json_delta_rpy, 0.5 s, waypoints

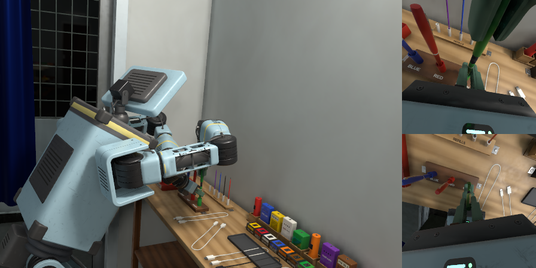R 517 -36 178, 1 0 -100, 37 -93 0, 12. L 518 -35 78, 83 4 -56, 4 -100 -1, 9. Base. Camera -399 -1254 678, 58 79 -21, 82 -57 9

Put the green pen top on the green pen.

{"right": {"position": {"x": 0.7, "y": -0.7, "z": -36.9}, "rotation": {"roll": -0.1, "pitch": 0.1, "yaw": 0.0}, "grip": 0.00}, "left": {"position": {"x": 0.8, "y": 0.8, "z": -2.0}, "rotation": {"roll": 0.2, "pitch": 0.1, "yaw": 0.0}, "grip": 0.00}, "base": {"forward": 0.0, "left": 0.1, "turn_left": 0.0}}
